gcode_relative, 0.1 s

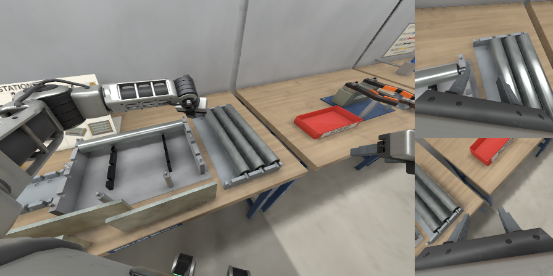R 400 -342 233, 54 -4 -84, -7 -100 0, 62. L 596 165 146, 59 6 -81, 10 -99 0, 60. Base. Head 11 46. Camera 119 16 504, 68 14 -72, 20 -98 0

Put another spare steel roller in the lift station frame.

T2 G91 G1 X-1.3 Y-20.3 Z1.5 A0.1 B0.1 C4.1 S59.5
